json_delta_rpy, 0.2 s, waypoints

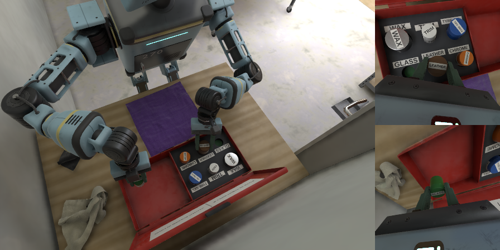R 579 -297 972, 27 -3 -96, 14 99 1, 33. L 550 -19 913, 48 -22 -85, -42 -91 0, 45. Base. Camera 770 -243 1690, -38 24 -89, 44 90 5

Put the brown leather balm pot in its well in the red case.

{"right": {"position": {"x": -1.5, "y": 1.7, "z": 0.0}, "rotation": {"roll": 0.0, "pitch": 0.0, "yaw": 0.4}, "grip": 0.00}, "left": {"position": {"x": -0.3, "y": -2.0, "z": -4.5}, "grip": 0.32}, "base": {"forward": 0.1, "left": 0.0, "turn_left": 0.0}}
